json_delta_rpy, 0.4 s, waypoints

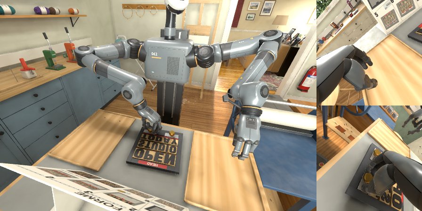R 441 15 48, 1 -14 -99, -2 99 -14, 35, tips 16 21 124, 26 72 124, 6 73 125, -13 40 65. L 513 388 114, 0 0 -100, -100 1 0, 39, tips 16 -18 124, 26 -74 125, 6 -75 125, -13 -40 66. Base. Camera 945 201 538, -80 -23 -55, -29 96 2

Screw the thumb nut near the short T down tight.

{"right": {"position": {"x": 0.0, "y": -0.2, "z": 0.2}, "rotation": {"roll": 0.1, "pitch": 0.7, "yaw": 50.5}, "thumb": {"thumb_x": 0.5, "thumb_y": 0.3, "thumb_z": 0.0}, "index": {"index_x": -0.5, "index_y": 0.1, "index_z": 0.0}, "middle": {"middle_x": 0.0, "middle_y": 0.2, "middle_z": 0.0}, "ring": {"ring_x": -0.1, "ring_y": 0.0, "ring_z": 1.1}}, "left": {"position": {"x": 0.1, "y": 0.0, "z": -0.2}, "thumb": {"thumb_x": 0.1, "thumb_y": -0.1, "thumb_z": 0.0}, "index": {"index_x": -0.3, "index_y": 0.3, "index_z": 0.0}, "middle": {"middle_x": 0.0, "middle_y": 0.2, "middle_z": -0.1}, "ring": {"ring_x": -0.2, "ring_y": 0.0, "ring_z": -0.4}}}
